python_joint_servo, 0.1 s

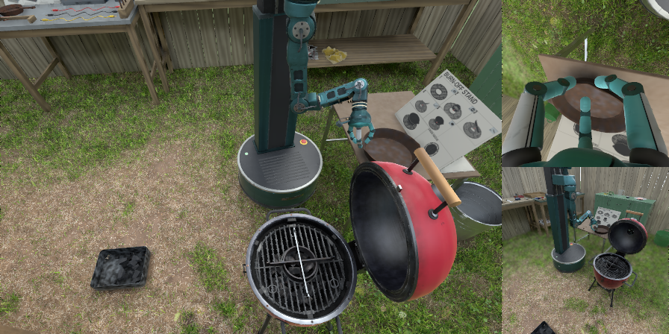R joints -69 0 117 -57 -105 -88, 315 262 609, 35 17 -92, -76 62 -18, 36, tips 0 -26 153, 23 13 153, -22 13 152. Torso joints 427. Base. Camera 1017 -424 1465, -62 15 -77, 25 97 -2
arm.servo_j([-1.213, 0.004, 2.045, -0.987, -1.835, -1.531])
arm.gripper.move(0.036)
arm.move_thumb(0.000, -0.026, 0.153)
arm.move_index(0.023, 0.013, 0.153)
arm.move_middle(-0.022, 0.013, 0.152)
torso.move(0.427)
base.move(0.000, 0.000, 0.000)

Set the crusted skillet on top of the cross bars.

arm.servo_j([-1.355, 0.005, 2.010, -1.077, -1.812, -1.533])
arm.move_thumb(0.000, -0.027, 0.153)
arm.move_index(0.023, 0.014, 0.153)
